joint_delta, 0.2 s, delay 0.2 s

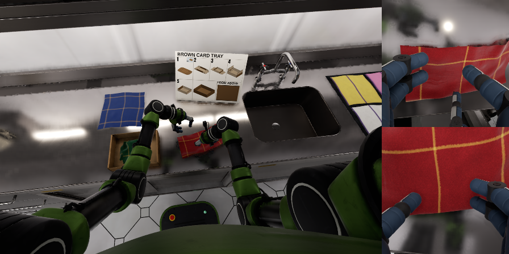R joints 0 -4 94 41 -89 75, 468 -147 50, 19 2 -98, 18 -98 1, 57, tips 0 -38 145, 12 36 146, -12 37 147. L joints -16 18 69 56 -72 105, 558 -45 92, -5 -30 -95, 14 -95 29, 40, tips 0 29 145, 12 -28 146, -12 -28 146. Torso joints 840. Base. Camera 99 -10 928, 48 -7 -88, -15 -99 0

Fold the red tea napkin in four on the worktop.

R493508462504517513501t500500500i500500500m500500500 L485529458487504512499t500500500i500500500m500500500 B500500500
